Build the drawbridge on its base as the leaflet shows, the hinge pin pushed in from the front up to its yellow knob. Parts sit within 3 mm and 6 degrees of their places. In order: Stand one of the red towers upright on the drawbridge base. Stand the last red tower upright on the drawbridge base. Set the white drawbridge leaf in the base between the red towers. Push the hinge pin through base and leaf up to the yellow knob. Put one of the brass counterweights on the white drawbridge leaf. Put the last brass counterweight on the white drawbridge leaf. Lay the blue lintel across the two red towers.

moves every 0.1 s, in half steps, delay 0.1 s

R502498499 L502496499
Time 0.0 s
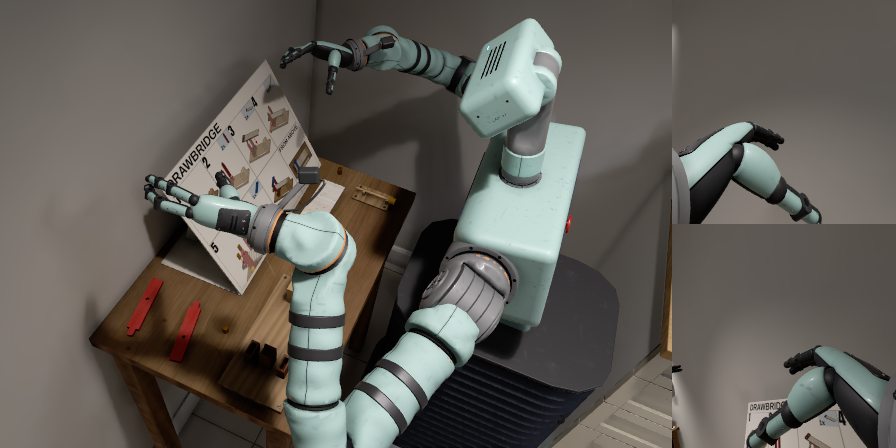C551 R501672477460518410412464532081t513490603i518589604m503590605e595711540 L464643377440520577578535552080t513510603i518411604m503411605e516695303

B498505500
L504498500 B493517500
R504494492 B488531500
B484540499
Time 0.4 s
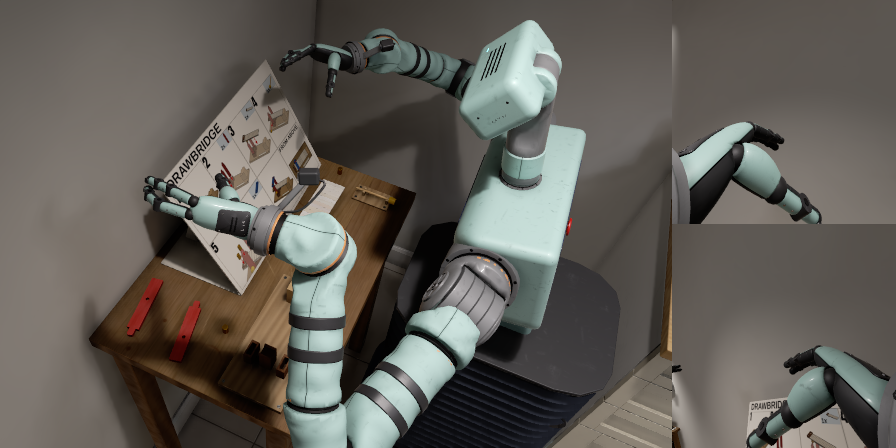C551 R501673472460517410412465532081t513490603i518589604m503590605e594711532 L464643372440521577578536551080t513510603i518411604m503411605e516695295

B482543499
B484539500
B489528500
B495512500
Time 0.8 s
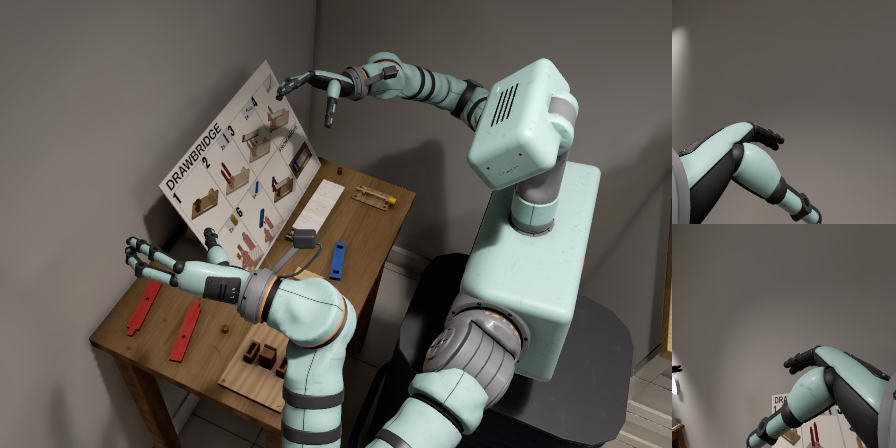C551 R501672449460519410412464532081t513490603i518589604m503590605e594711514 L463644349440520578578534552080t513510603i518411604m503411605e515694278

L502494523
hold
hold
hold
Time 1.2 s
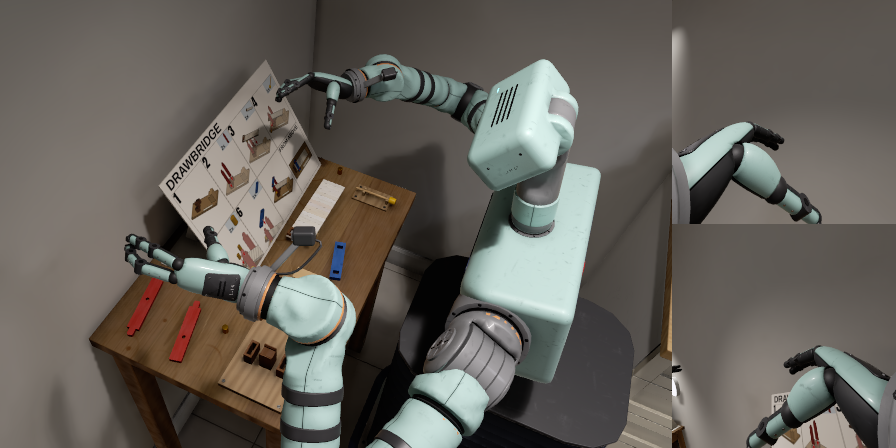C551 R501673453460517410412465532081t513490603i518589604m503590605e594711514 L463643354440521577578535551080t513510603i518411604m503411605e515694277

hold
hold
hold
hold
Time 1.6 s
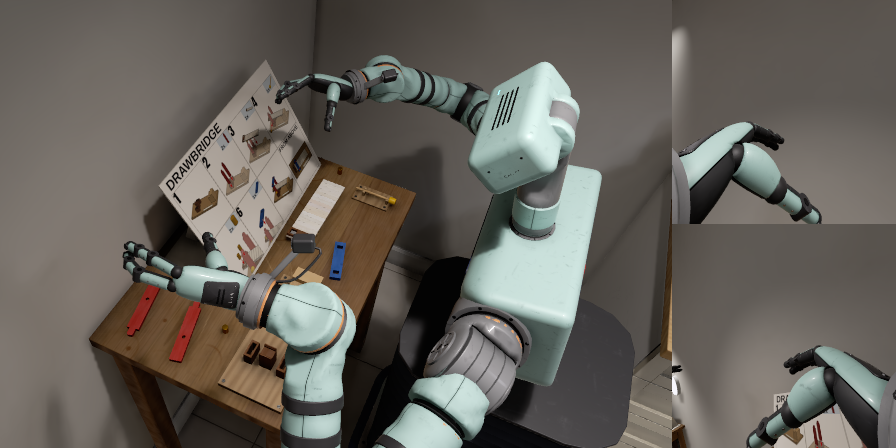C551 R501672451460518410412464532081t513490603i518589604m503590605e594711514 L463643351440520577578535551080t513510603i518411604m503411605e516695277

hold
hold
Li499500500m500504500
Li498500500m500524497
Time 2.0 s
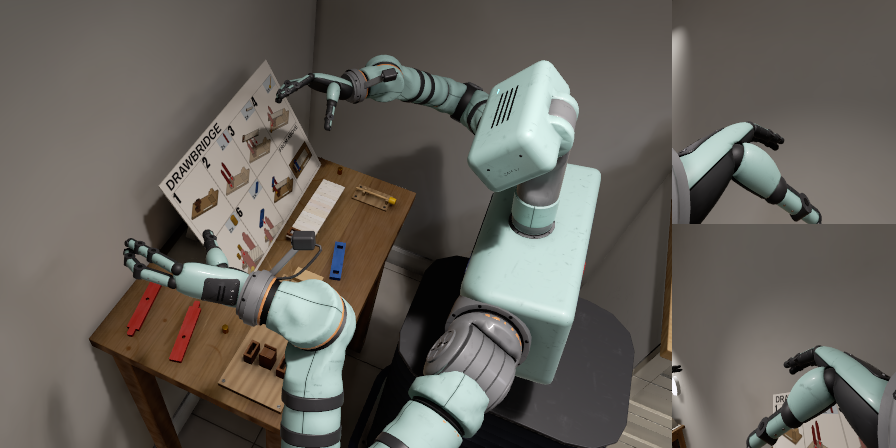C551 R501672451460518410412464532081t513490603i518589604m503590605e594711514 L463643352440520577578535551080t513510603i518411604m503411605e516695277

Li496500500m501545480
Li496500500m501545466
Lm501527462
Lm501510476
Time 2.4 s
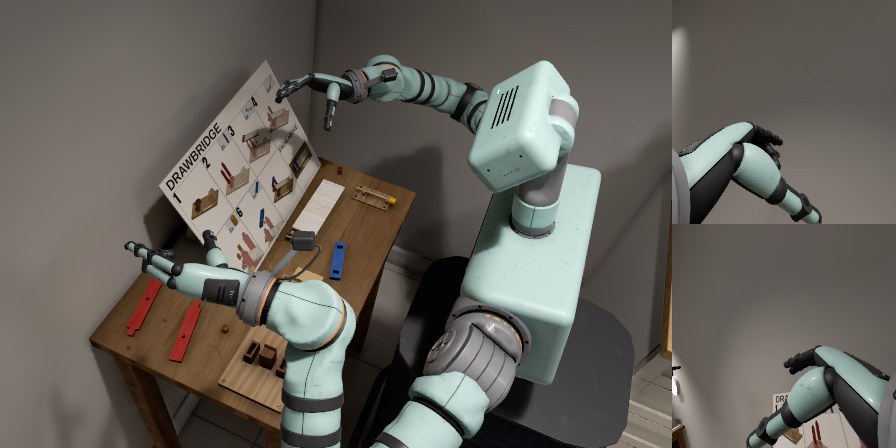C551 R501672451460518410412464532081t513490603i518589604m503590605e594711514 L463643352440521577578535551061t513510603i514412604m504461574e516695277

hold
Lm500501496
L502500499t500498501i500502501
L496514506499504498500t500493501i500507499m500500499
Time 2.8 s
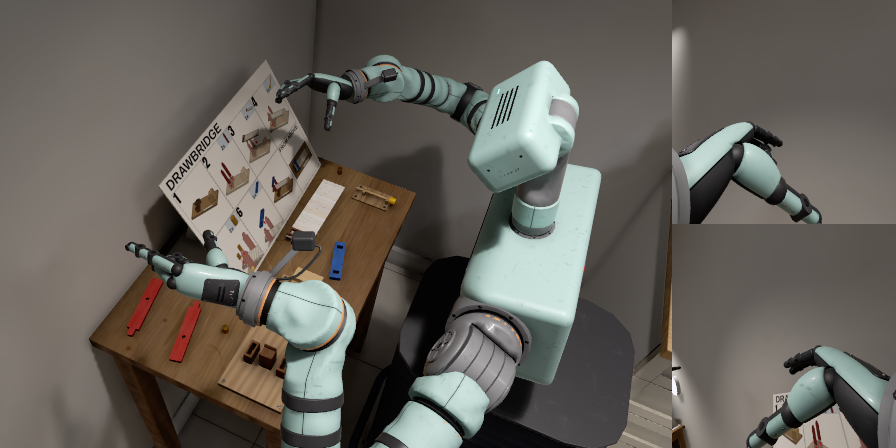C551 R501672451460518410412464532081t513490603i518589604m503590605e594711514 L463644352440520577578535551059t513510603i513413604m505463563e516695277

L490534512497508497500t500490498i500512494
L482558520496510495500t500488494i500513489
L475578524493514492500i500511488
L470586528493516492500i500510492
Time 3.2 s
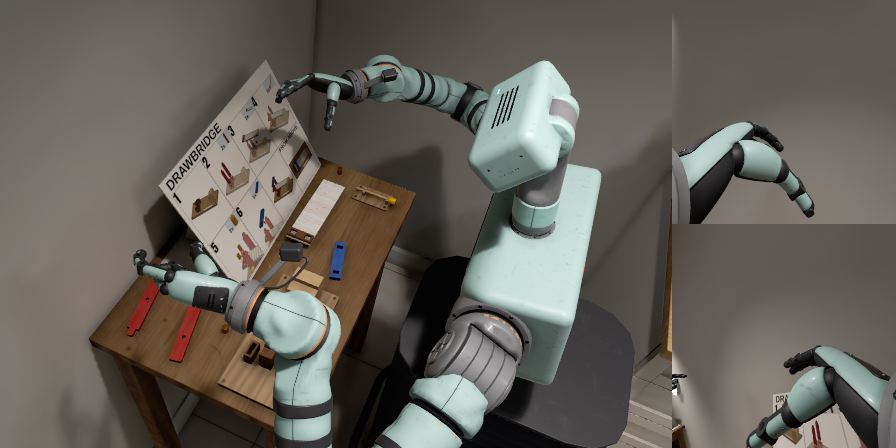C551 R501672451460518410412464532081t513490603i518589604m503590605e594711514 L459657356448526581584533544034t516493603i513429595m505463562e516705279

L470588528493516492500t497502492i500503496
L471588530493516492500i500502499
L469588531493516492500t498501488i500502500
L467588532492516490500t499494492
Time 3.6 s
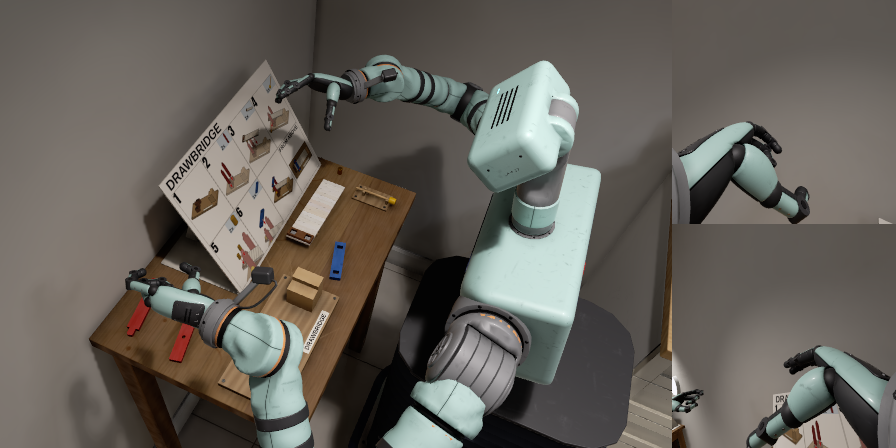C551 R501672451460518410412464532081t513490603i518589604m503590605e594711514 L452677363460533585590530531032t513493596i513434592m505463562e519717282

L467588532492516490500t499498500i500503500
L467588532493516492500t501491499i502510497m500500498
L467586532493516492500t500498498i500501500m500501500
L465586532492514490500t500500497m500500501
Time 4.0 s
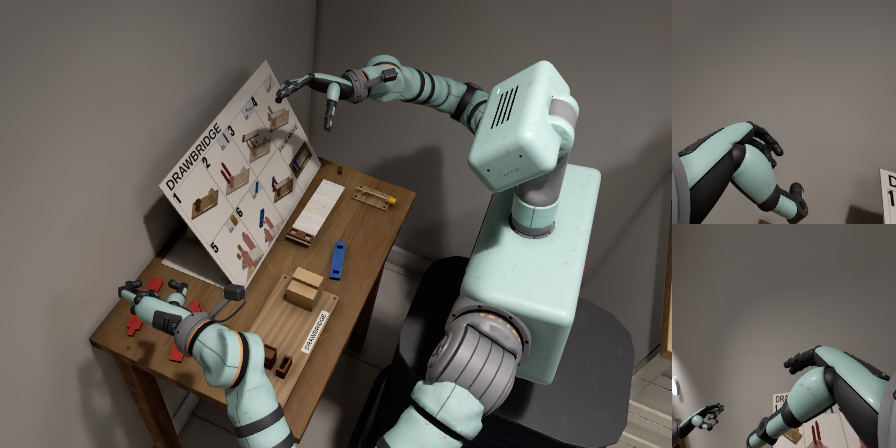C551 R501672451460518410412464532081t513490603i518589604m503590605e594711514 L444698371473540588595525517021t513486593i514441590m505464561e519722286

L465584532492514490500t500500498i499495501m500500501
L466584534492516490500t501498499
L464584535490514491500
L464584535490514491500
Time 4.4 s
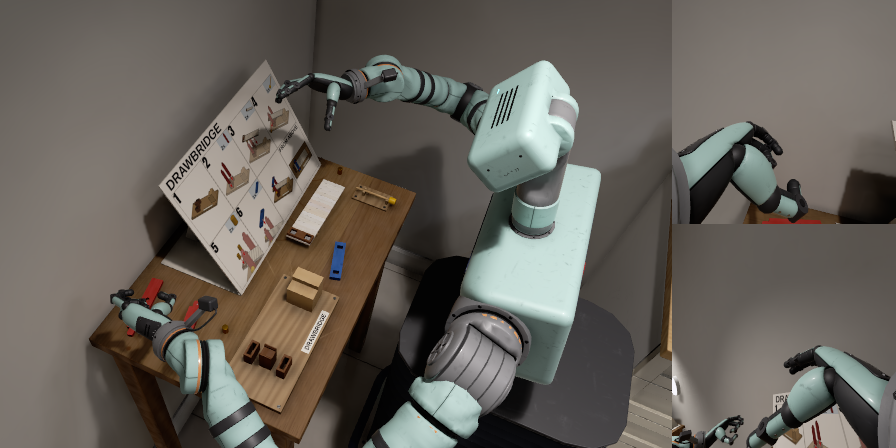C551 R501672451460518410412464532081t513490603i518589604m503590605e594711514 L436718379487547587598519505023t514485591i513436591m505464563e515723291

L465584537489516489500
L465582537489516489500
L467582536488516490500
L471582537485516489500
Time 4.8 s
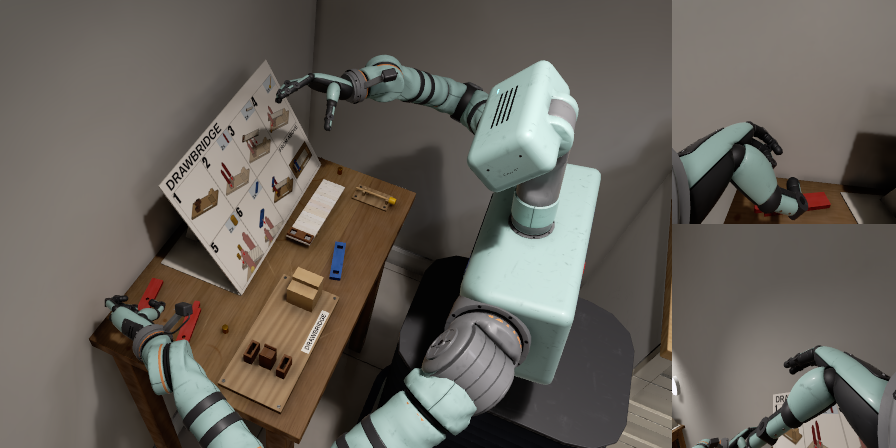C551 R501672451460518410412464532081t513490603i518589604m503590605e594711514 L429736386500554584599511493022t514485590i513436591m505464563e509721297

L475578537487516488500
L486562531488516490500
L497544520489512493500
L502522510494506496500
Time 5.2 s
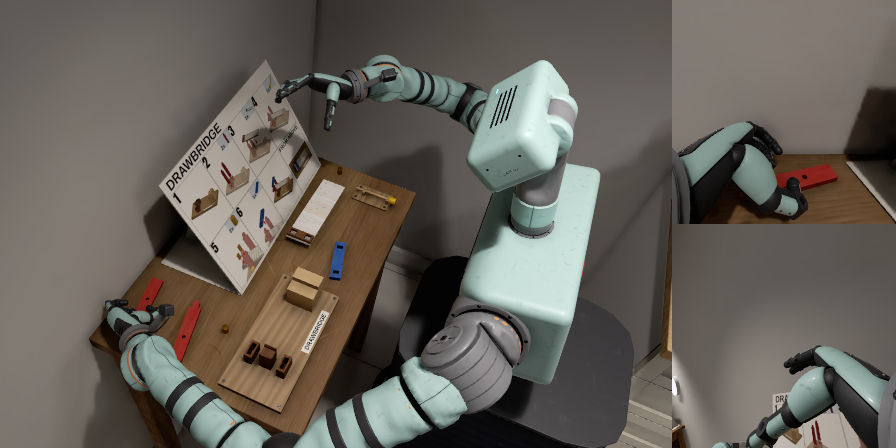C551 R501672451460518410412465532081t513490603i518589604m503590605e594711514 L425753394515560578598502480022t514485590i513436591m505464563e502722311

hold
hold
hold
hold
hold
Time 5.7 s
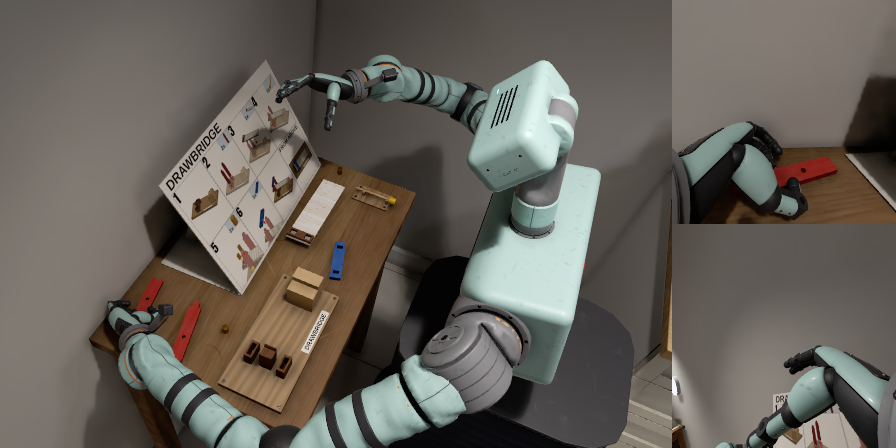C551 R501672451460518410412464532081t513490603i518589604m503590605e594711514 L425755394517561577598500478022t514485590i513436591m505464563e502723314

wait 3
L504494499
L506492498
L504494499
hold
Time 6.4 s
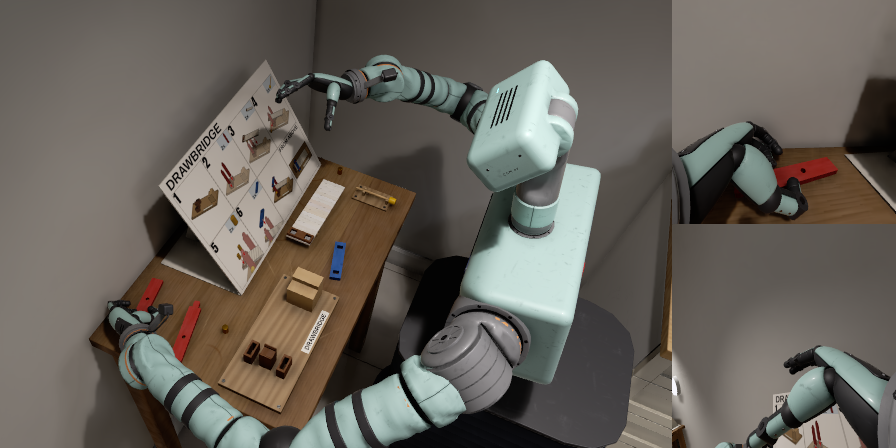C551 R501672451460518410412464532081t513490603i518589604m503590605e594711514 L425754394517562577598500478022t514485590i513436591m505464563e502723313

hold
L502498499
L504508499
L506516498
L506516498
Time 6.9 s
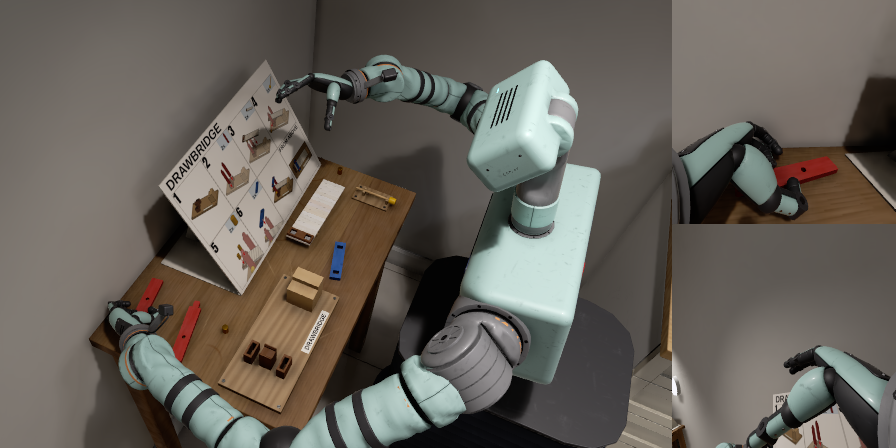C551 R501672451460518410412464532081t513490603i518589604m503590605e594711514 L426756394517562577598500478022t514485590i513436591m505464563e502724314

L504512499
hold
hold
hold
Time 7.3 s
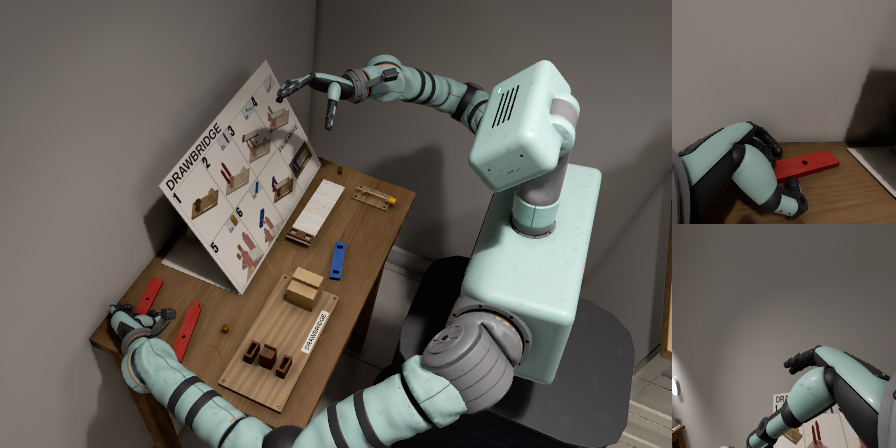C551 R501672451460518410412464532081t513490603i518589604m503590605e594711514 L426758394517562577598501478022t514485590i513436591m505463562e503724314

hold
Lt500497500i500503500
Lt500495500i500505500
hold
Li500505500
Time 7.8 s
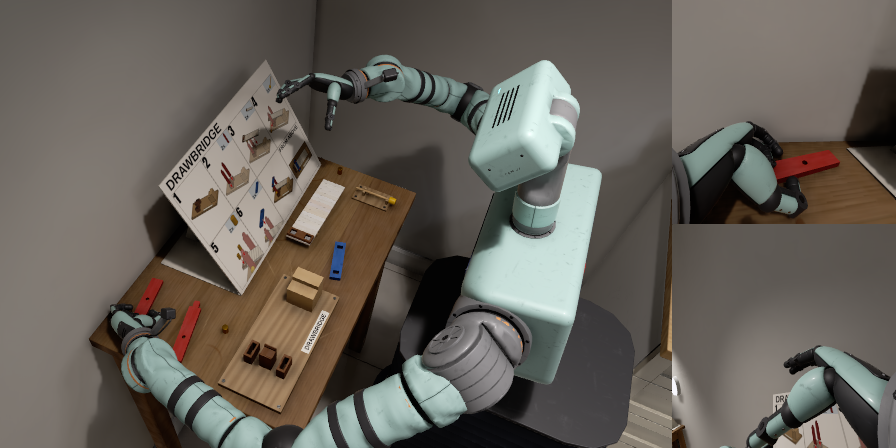C551 R501672451460518410412464532081t513490603i518589604m503590605e594711514 L426758394517562577598501478017t514482590i514440591m505464562e502724314

Lt500498500i500505500
Lt500498500i500505500
Lt501498500i501505500
Lt500497500i500501500
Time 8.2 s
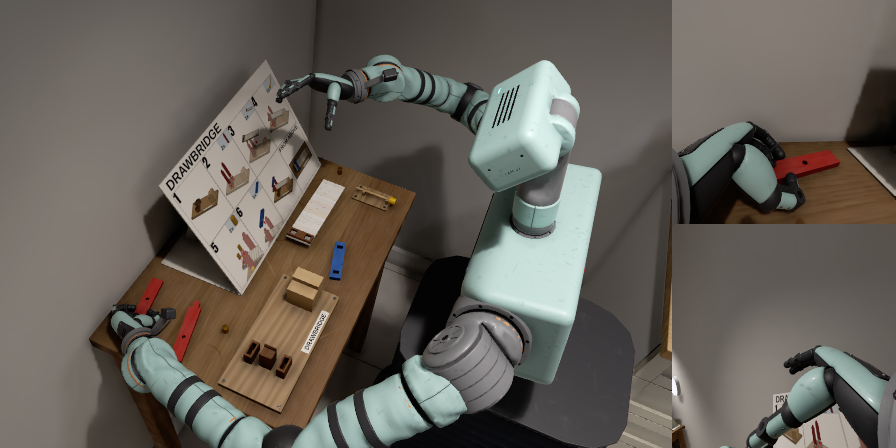C551 R501672451460518410412464532081t513490603i518589604m503590605e594711514 L426758394517562577598501478012t514479591i514444592m505464562e502724314

Lt500497500i500500499
Lt500497500
Lt500500499i500503499
Lt500497498i501506498m500500499
Lt501494497i502509497m500500497
hold
Lt500492497m500500497
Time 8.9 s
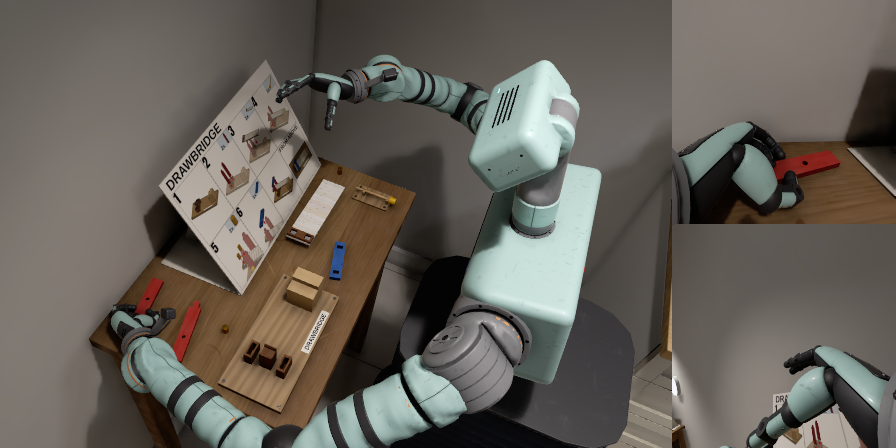C551 R501672451460518410412464532081t513490603i518589604m503590605e594711514 L426758394517562577598501478010t515477590i515445591m505463559e502724314

L504498499t500492497
L504490499m500500497
L504478500
L504470500t500495498i500506498m500500498
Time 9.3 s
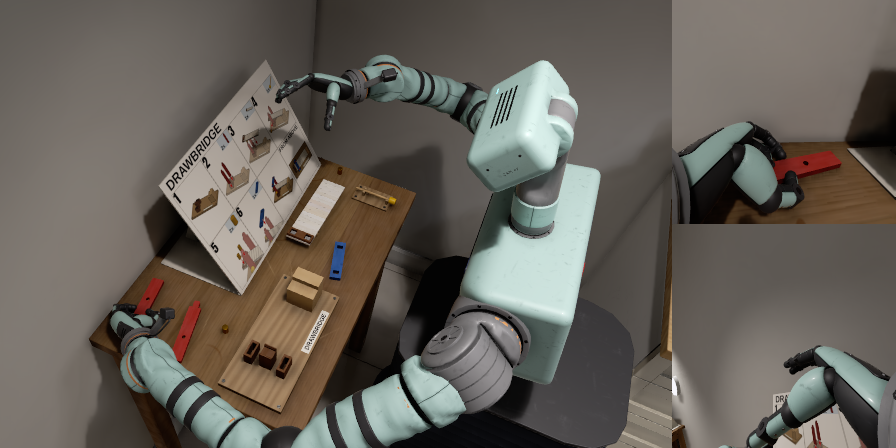C551 R501672451460518410412464532081t513490603i518589604m503590605e594711514 L426756394517562577598500478010t514477591i515445592m505463556e502724313

L504470499t500497499i500504499m500500498
L502476499t500497498
L502486499
hold
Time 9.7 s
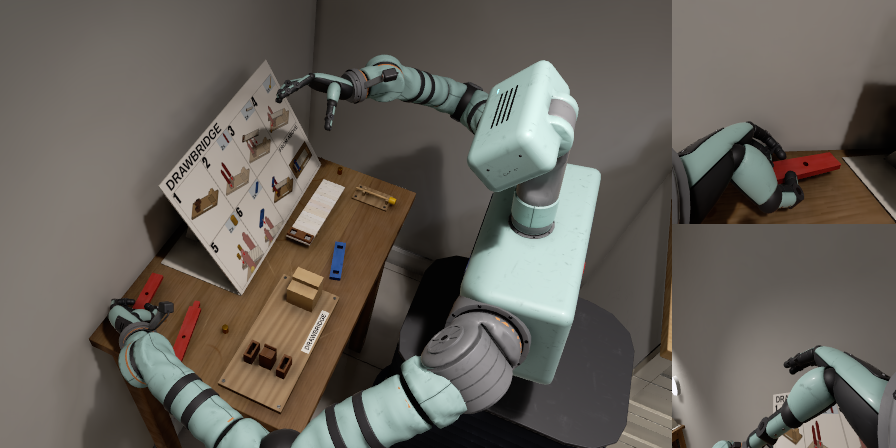C551 R501672451460518410412464532081t513490603i518589604m503590605e594711514 L426752394517562577598500478010t514477591i515445592m505463554e502722312

hold
hold
L504494499498506505500
L504490499495512510500
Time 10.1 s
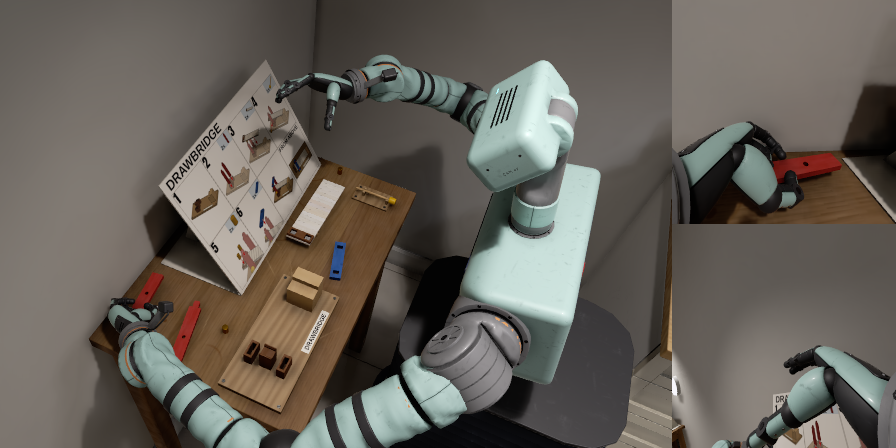C551 R501672451460518410412464532081t513490603i518589604m503590605e594711514 L426752394518562576597501476010t514477591i515445592m505463554e502722312

L510486498494516517500
L516484496491520522500
L521480492492522524500
L526478490490522525500
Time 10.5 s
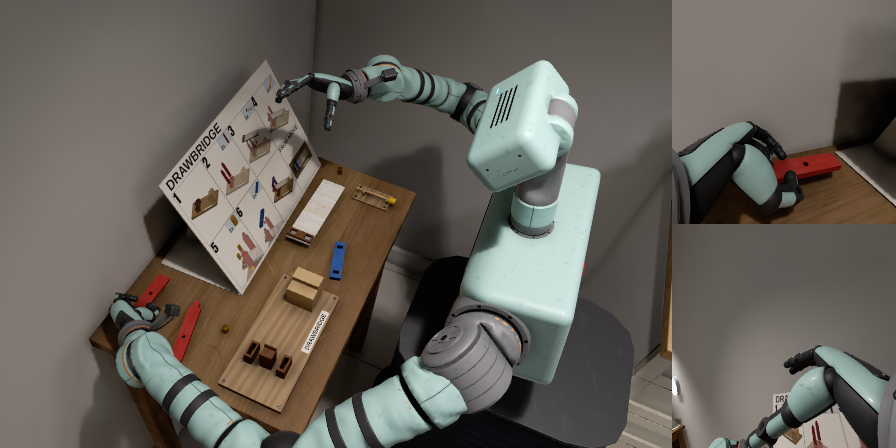C551 R501672451460518410412464532081t513490603i518589604m503590605e594711514 L429749393518570570591515462010t514477590i515445592m505463554e502722310

L530476489490522525500
L532476488490524525500
L536476487490524525500
L539476485490524525500t500496498i500505497
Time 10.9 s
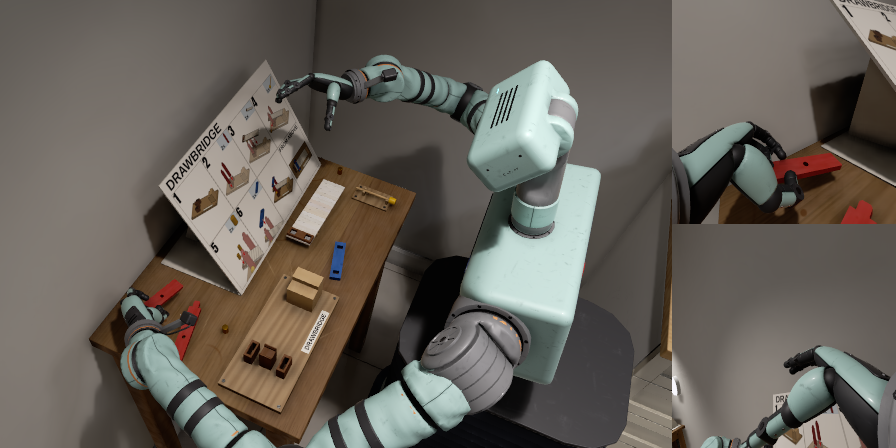C551 R501672451460518410412464532081t513490603i518589604m503590605e594711514 L435744390514578561579528445010t514477590i515445592m505463554e505721305

L541476485489524523500i501506497
L541474485489522523500t501495498i501507497m500499499
L544474486488522526500t501494498
L544474486488524526500t500493497i501508496
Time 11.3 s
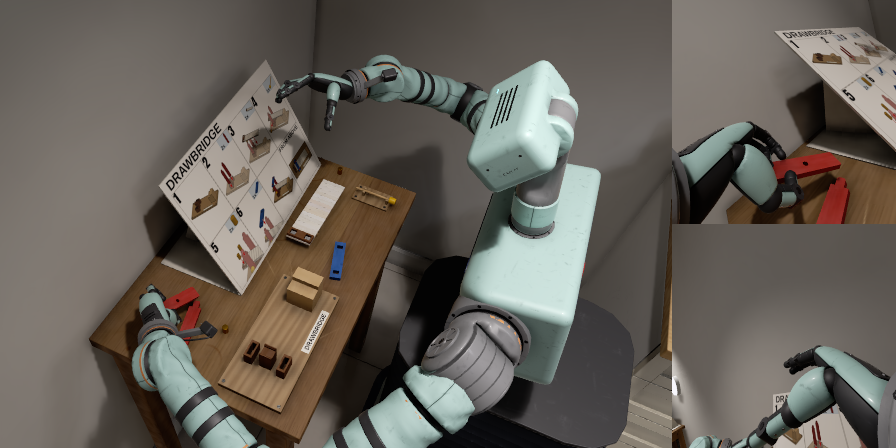C551 R501672451460518410412464532081t513490603i518589604m503590605e594711514 L444740386508585552562537430011t515477591i515445592m505462554e508719297

L545476483489524523500i501509496
L545476483489522523500
L545474483488522526500m500500499
L548476484488522526500
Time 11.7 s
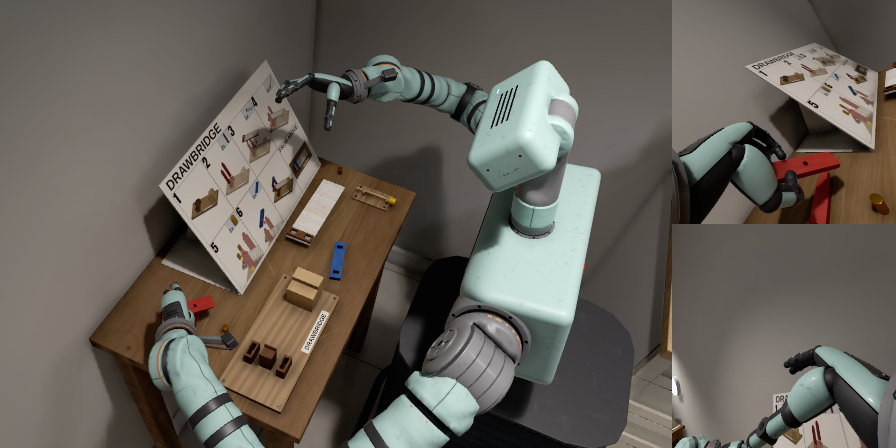C551 R501672451460518410412464532081t513490603i518589604m503590605e594711514 L453735382498590543541540418011t515477591i514445592m505462553e511716290

L546476485488522524500
L546478485488522524500
L545480483488522524500
L546480485488522524500
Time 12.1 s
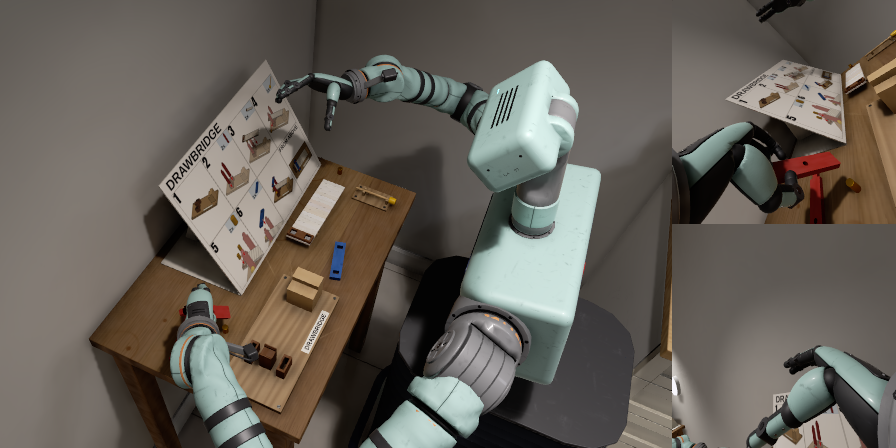C551 R501672451460518410412464532081t513490603i518589604m503590605e594711514 L463731378487593535519537409011t515477591i514445592m505462553e514712284

L544480486488522526500
L543484484488522526500
L541486485488522524500
L540486487488520524500
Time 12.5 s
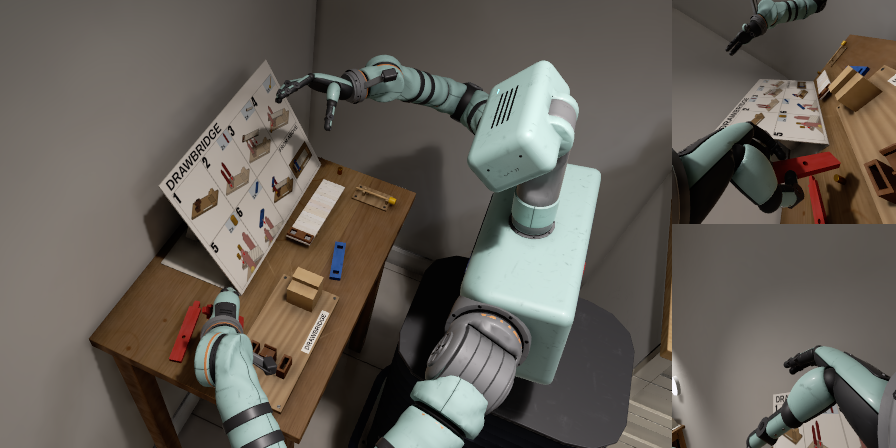C551 R501672451460518410412464532081t513490603i518589604m503590605e594711514 L472728375474592530496530405011t515477591i514445592m505462553e518708279

L538488488488520526500
L536492488486522526500t500495498i501506497
L533494490486522525500t500497499i501504498
L531498491488520524500m500500501
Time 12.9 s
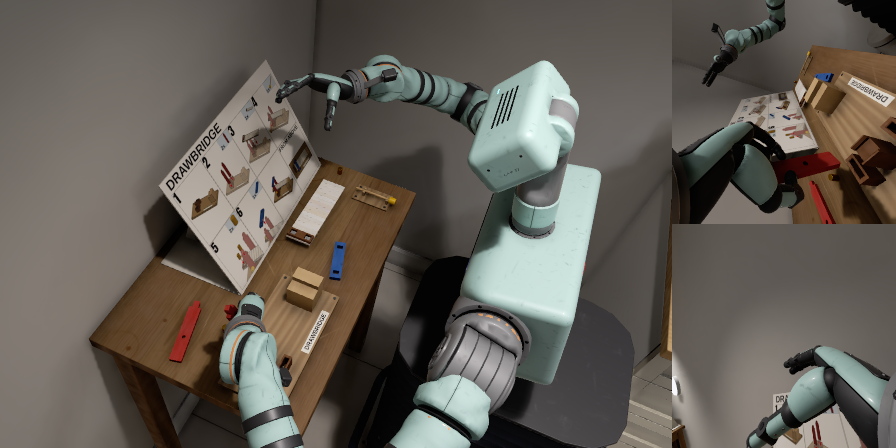C551 R501672451460518410412464532081t513490603i518589604m503590605e594711514 L479726372460588526476517405011t515477591i514445592m505462553e521704275

L526504490488520526500
L519508493489518523500m500501502e507510497
L512510498492514518500e503514503
L508508499494510513500e501510504
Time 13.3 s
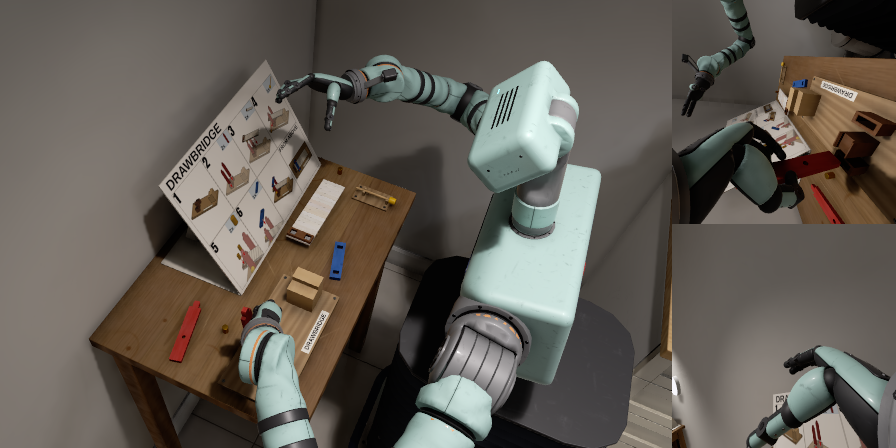C551 R501672451460518410412464532081t513490603i518589604m503590605e594711514 L483728371448582526461504408010t515477591i515445592m505463554e523705274

L506504498496506506500
hold
hold
hold
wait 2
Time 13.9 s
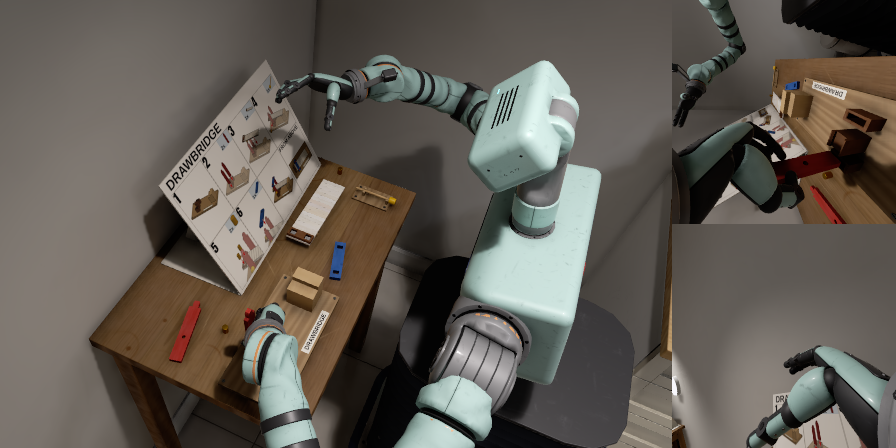C551 R501672451460518410412464532081t513490603i518589604m503590605e594711514 L483729370447581525459502409010t515477591i515445592m505463555e524705274

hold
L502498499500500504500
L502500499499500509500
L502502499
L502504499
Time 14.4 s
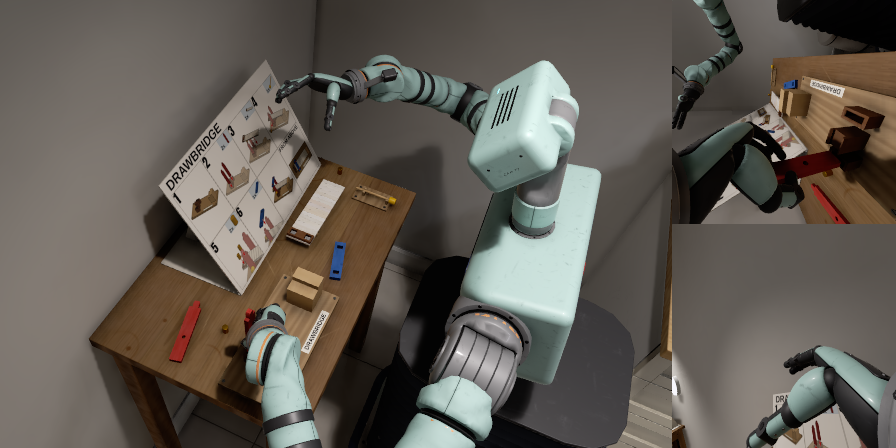C551 R501672451460518410412464532081t513490603i518589604m503590605e594711514 L483729370444579525459500409010t515477591i515445592m505463555e524706274

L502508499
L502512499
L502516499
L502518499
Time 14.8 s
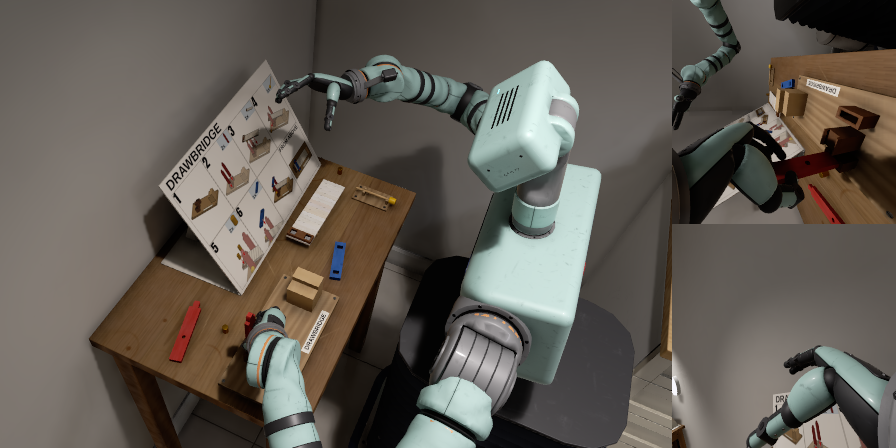C551 R501672451460518410412464532081t513490603i518589604m503590605e594711514 L483733370444579525459500409010t515477591i515445592m505463555e525709274

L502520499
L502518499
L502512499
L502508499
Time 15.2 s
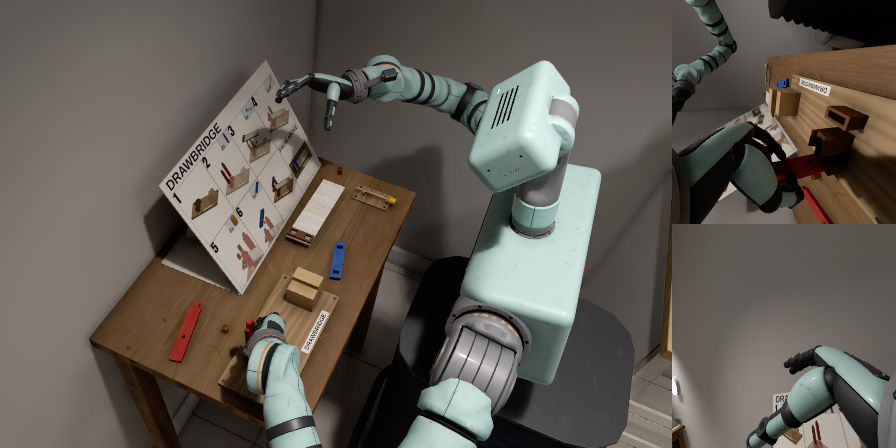C551 R501672451460518410412464532081t513490603i518589604m503590605e594711514 L483737370444579525459500409010t515477591i515445592m505463555e527711274

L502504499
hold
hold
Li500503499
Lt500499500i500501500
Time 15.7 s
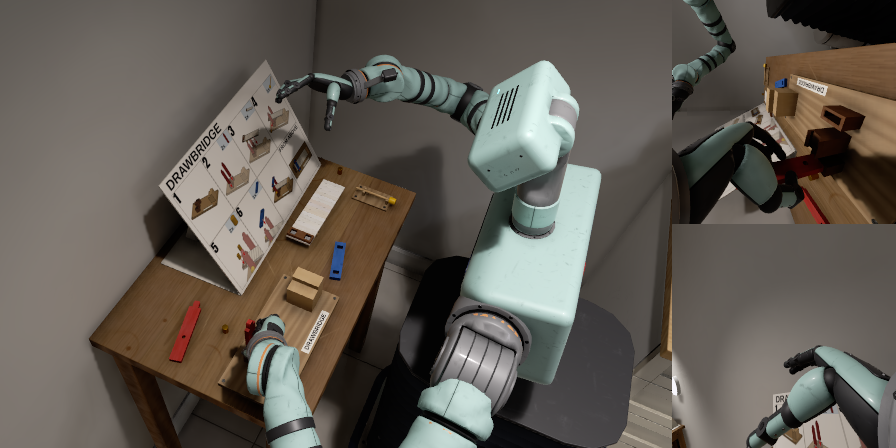C551 R501672451460518410412464532081t513490603i518589604m503590605e594711514 L483738370444579525459500409010t515477591i515445592m505463555e527712274

Lt500501500i500499500
Lt500502500
Lt500503500i500497500
Lt499506500i499493500m500500503
